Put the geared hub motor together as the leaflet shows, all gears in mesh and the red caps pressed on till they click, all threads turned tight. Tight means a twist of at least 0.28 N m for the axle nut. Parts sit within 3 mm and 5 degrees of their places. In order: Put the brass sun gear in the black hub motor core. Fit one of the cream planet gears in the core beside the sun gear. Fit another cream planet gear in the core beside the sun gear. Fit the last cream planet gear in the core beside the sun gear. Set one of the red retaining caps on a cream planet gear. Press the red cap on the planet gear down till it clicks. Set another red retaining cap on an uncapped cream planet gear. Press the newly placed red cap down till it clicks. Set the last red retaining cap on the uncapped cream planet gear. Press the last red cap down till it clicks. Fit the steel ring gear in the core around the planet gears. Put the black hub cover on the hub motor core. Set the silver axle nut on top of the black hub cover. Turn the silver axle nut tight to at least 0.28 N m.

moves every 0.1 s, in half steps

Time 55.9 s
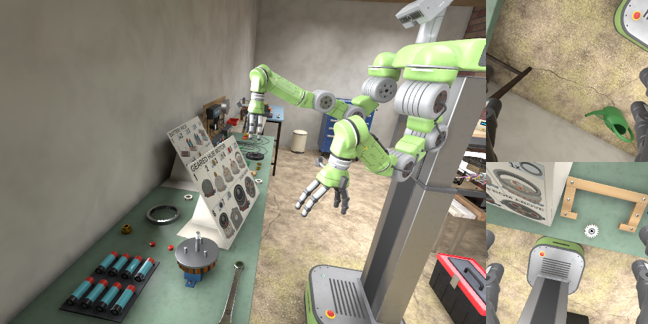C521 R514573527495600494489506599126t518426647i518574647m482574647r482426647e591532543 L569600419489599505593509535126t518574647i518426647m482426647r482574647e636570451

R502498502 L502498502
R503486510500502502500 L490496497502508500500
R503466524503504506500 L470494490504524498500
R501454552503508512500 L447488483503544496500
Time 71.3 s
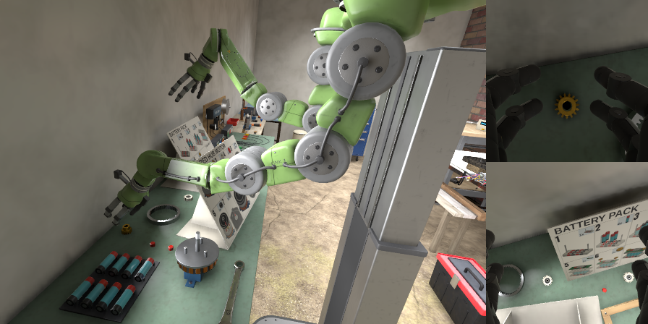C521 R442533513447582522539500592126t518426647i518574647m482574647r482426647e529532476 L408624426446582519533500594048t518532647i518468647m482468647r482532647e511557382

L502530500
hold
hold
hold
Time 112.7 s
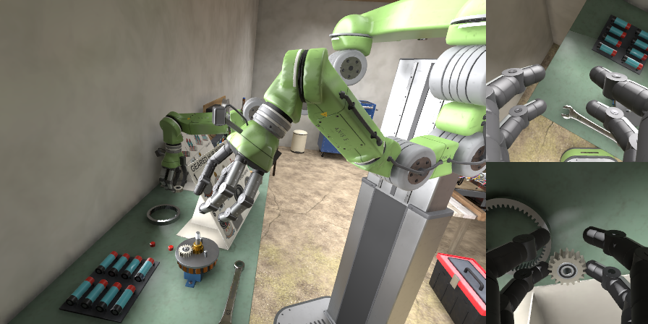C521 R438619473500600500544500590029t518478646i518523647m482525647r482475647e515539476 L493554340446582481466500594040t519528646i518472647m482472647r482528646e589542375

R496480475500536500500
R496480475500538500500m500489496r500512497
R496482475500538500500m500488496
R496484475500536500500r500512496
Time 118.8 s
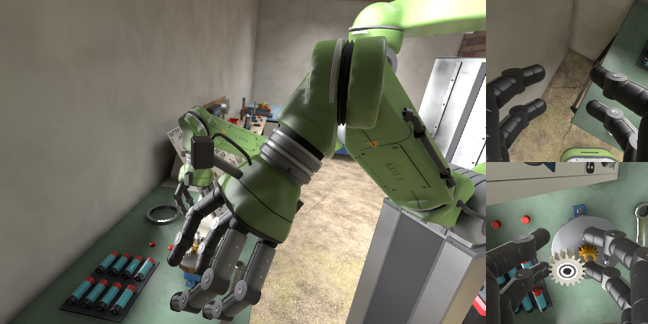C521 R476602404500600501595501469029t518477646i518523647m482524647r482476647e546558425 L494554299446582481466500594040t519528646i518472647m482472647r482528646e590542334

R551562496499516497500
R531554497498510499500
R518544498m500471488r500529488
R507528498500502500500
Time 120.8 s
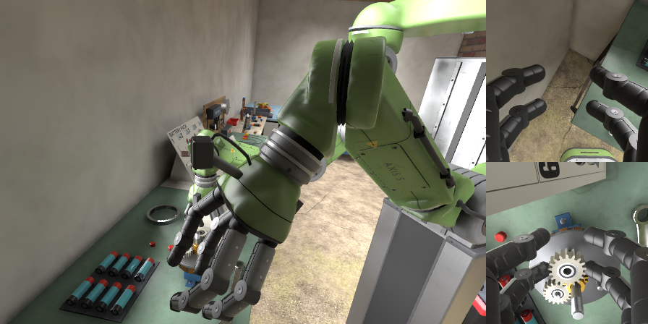C521 R481615402500600500593500462029t518477646i518523647m482524647r482476647e553566426 L494554299446582481466500594040t519528646i518472647m482472647r482528646e590542334

R502510501m500468486r500532486
R502508501
R502508501
R502510501m500467486r500532486
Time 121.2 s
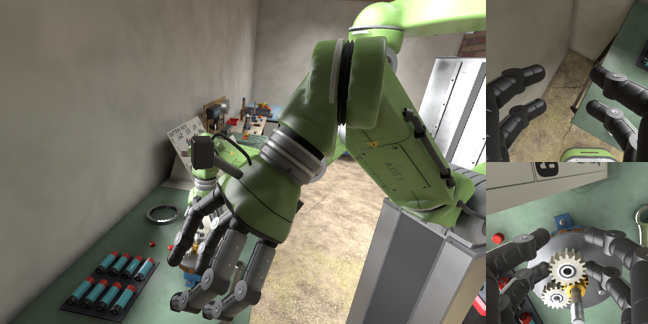C521 R481617402500600500593500462029t518477646i518523647m482524647r482476647e553566426 L494554299446582481466500594040t519528646i518472647m482472647r482528646e590542334

R502510501
R502510501r500533486
R502508501
R502508501
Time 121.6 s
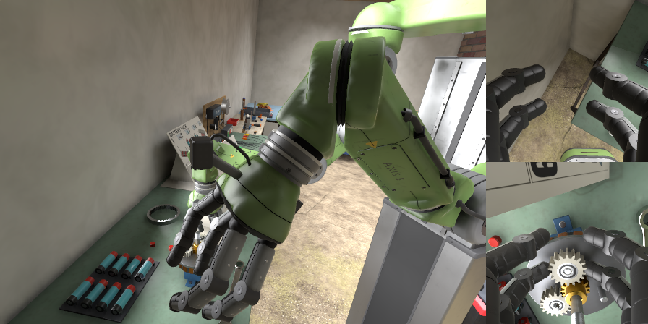C521 R481620402500600500593500462029t518477646i518523647m482524647r482476647e553567426 L494554299446582481466500594040t519528646i518472647m482472647r482528646e590542334

R502508501
R502508501m500466485
hold
Rr500533485
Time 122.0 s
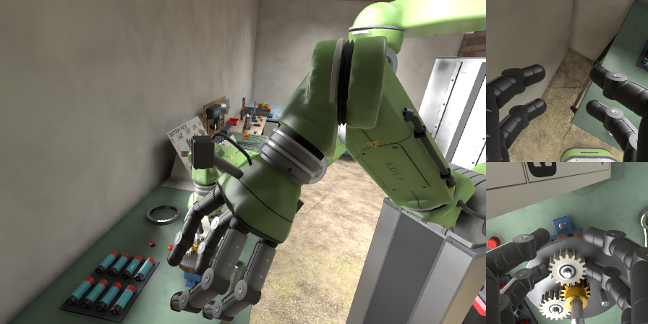C521 R481621402500600500593500462029t518477646i518523647m482524647r482476647e554567427 L494554299446582481466500594040t519528646i518472647m482472647r482528646e590542334

Rr500534485
hold
Rt500497500i500503500m500469486r500531486
Rt500491500i500509500m500474488r500525489
Rt500489500i500511500m500478490r500521490
Rm500480491r500519491
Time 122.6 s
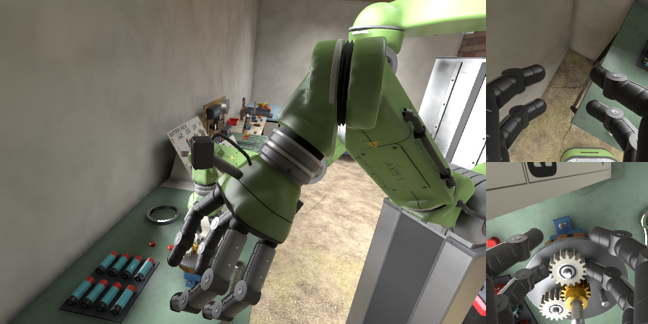C521 R481621402500600500593500462044t518469646i518530647m482524646r482476646e554567427 L494554299446582481466500594040t519528646i518472647m482472647r482528646e590542334

R502502501m500482492r500517492
Rm500483493r500516493
Rm500485494r500514495
Rm500487495r500512496
Rm500488496r500511497
Rm500490497r500509497
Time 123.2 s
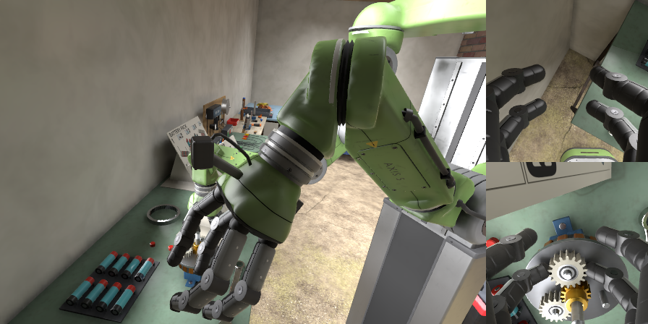C521 R481622402500600500593500462052t518466646i518534647m482525644r482475644e554567427 L494554299446582481466500594040t519528646i518472647m482472647r482528646e590542334

Rm500491498r500507498
Rm500493499r500505499
Rm500495499r500504499
Rm500496500r500502500
Rm500498500r500501500
Rm500500501r500499501
Rm500501501r500498501
Rm500503501r500496501
Rm500504501r500495501
Rm500505501r500494501
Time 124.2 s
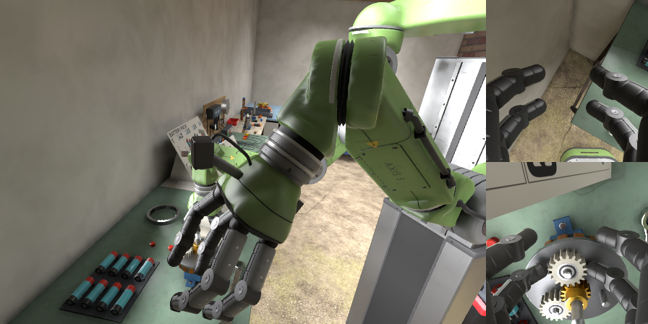C521 R481621402500600500593500462052t518466646i518534647m482527645r482472645e554567427 L494554299446582481466500594040t519528646i518472647m482472647r482528646e590542334

Rm500506501r500494501
Rm500507501r500494501
Rm500507501r500494501
R504502501m500506501r500494501
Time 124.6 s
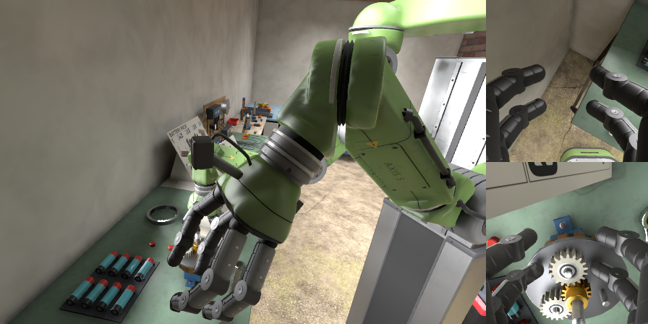C521 R481621402500600500593500462052t518466646i518534647m482532646r482468646e554567427 L494554299446582481466500594040t519528646i518472647m482472647r482528646e590542334

Rm500506501r500495501
hold
Rm500504501
Rr500497501
R504500501t500497500i500503500m500506501r500494501
R504488501t500495501i500505500m500509501r500491501
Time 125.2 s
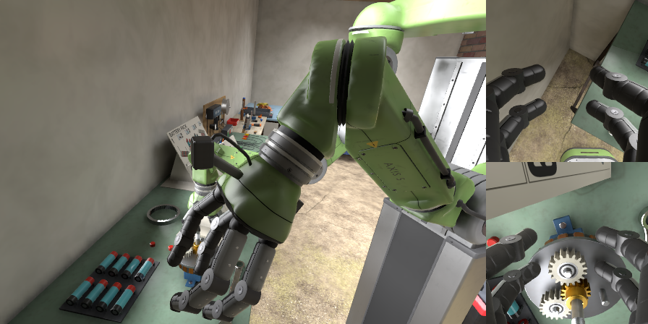C521 R481621402500600500593500462053t518465646i518535647m482536647r482464647e554567427 L494554299446582481466500594040t519528646i518472647m482472647r482528646e590542334

R499470502502498501500t500496500m500508500
R488438504503488499500m500502500r500498500
R478410509505480498500m500498499r500502499
R468398518508474496500m500496499r500503499
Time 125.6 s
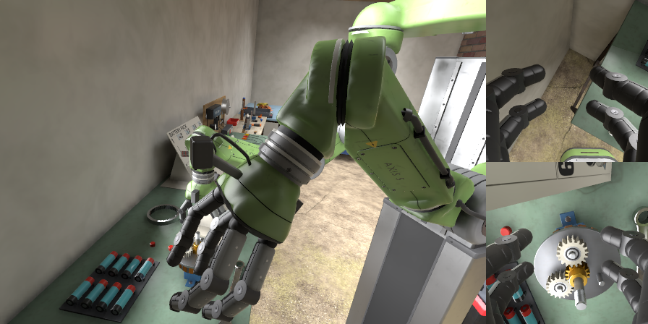C521 R478610403500600502595500469061t518461646i518539647m482542647r482458647e550563426 L494554299446582481466500594040t519528646i518472647m482472647r482528646e590542334

R462398526510470497500r500503499
R459404536511470498500
R460406545511472498500
R463410554513474499500
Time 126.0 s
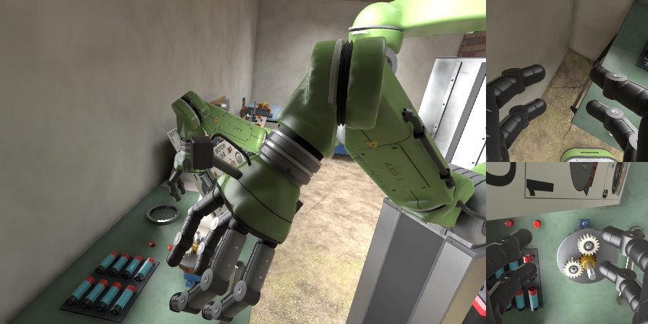C521 R470590411501600510599500490061t518461646i518539647m482539646r482461646e541548425 L494554299446582481466500594040t519528646i518472647m482472647r482528646e590542334

R467414560513474499500
R470420568513478499500
R475422574513482500500
R476426581515486501500
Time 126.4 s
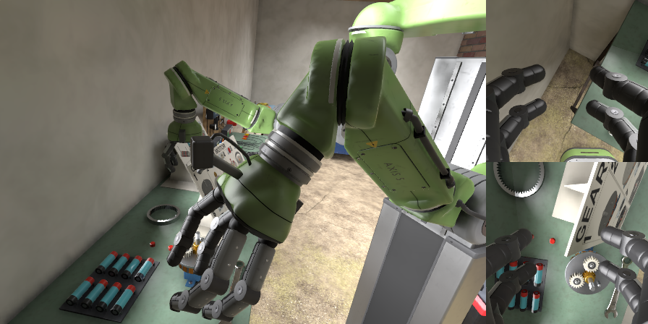C521 R463572425499598519600499506061t518461646i518539647m482539646r482461646e536534428 L494554299446582481466500594040t519528646i518472647m482472647r482528646e590542334

R481432585515488501500
R486438589512490502500
R491442593512492502500
R496448597514494503500
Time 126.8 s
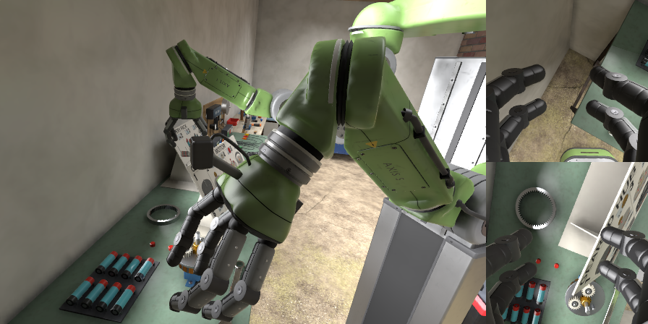C521 R459559443497596527599500513061t518461646i518539647m482539646r482461646e534525433 L494554299446582481466500594040t519528646i518472647m482472647r482528646e590542334

R501454599514496503500
R507460601513500500500
R511464602513502500500
R516470604512502502500e511478534 Le496502499
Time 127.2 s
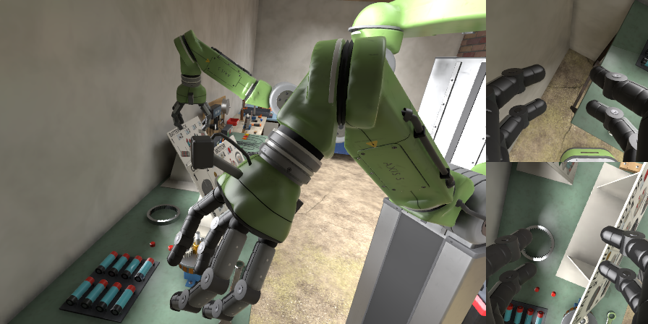C521 R459551465496593535599499514061t518461646i518539647m482539646r482461646e534521440 L494554299446582481466500594040t519528646i518472647m482472647r482528646e590542334

R523476605512504502500e511490534
R527484604510506502500e511502534
R534492604510506502500
R539496602510508502500
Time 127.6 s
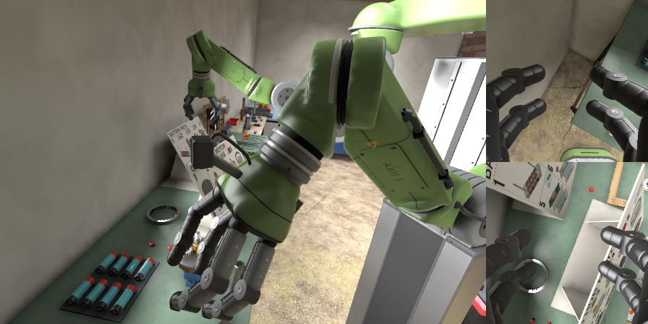C521 R464547488496591542599500511061t518461646i518539647m482539646r482461646e537521448 L494554299446582481466500594040t519528646i518472647m482472647r482528646e589543333

R544504600510510502500
R550510595508508501500
R555518593509508499500
R561524589509508499500
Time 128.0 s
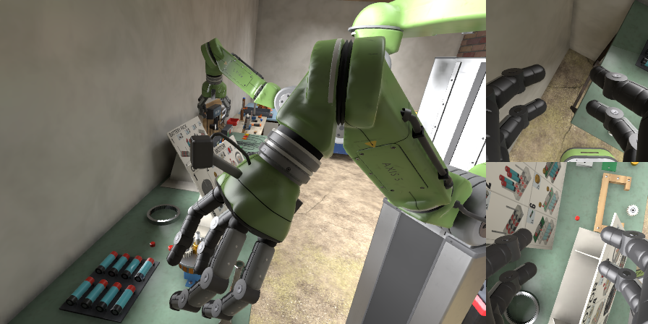C521 R474549509498588547600500505061t518461646i518539647m482539646r482461646e542525455 L494554299446582481466500594040t519528646i518472647m482472647r482528646e589543333

R563530583506508500500
R567538578506508500500
R569546573506508500500
R572552565504508500500
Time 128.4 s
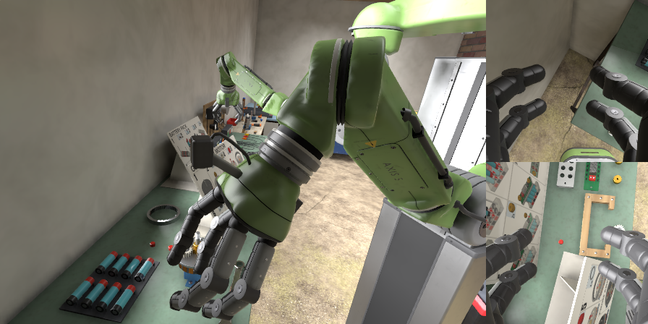C521 R487558526501586551600500499061t518461646i518539647m482539646r482461646e549533459 L494554299446582481466500594040t519528646i518472647m482472647r482528646e589543333

R572556559504506500500
R572564553504504500500
R572570546502504501500
R573574538
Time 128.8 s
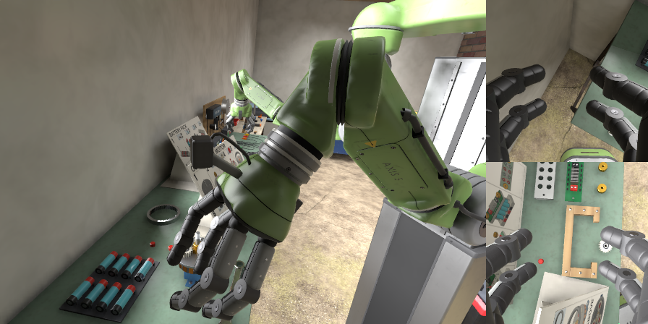C521 R502571538503585552600500496061t518461646i518539647m482539646r482461646e558543460 L494554299446582481466500594040t519528646i518472647m482472647r482528646e589543333

R571578533
R567582527503500499500
R563586521
R559592514
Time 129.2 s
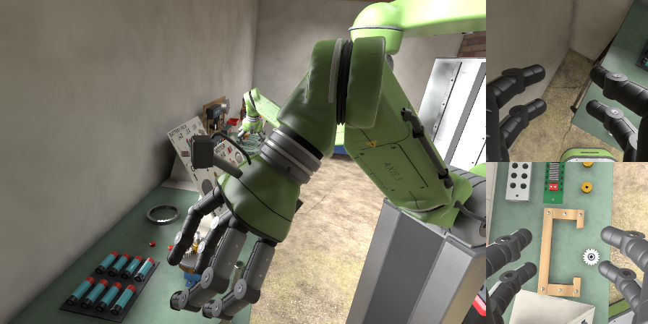C521 R516589544503585553600499495061t518461646i518539647m482539646r482461646e567552458 L494554299446582481466500594040t519528646i518472647m482472647r482528646e589543333

R553596511500498500500
R547598507
R541602505500498500500
R532606501
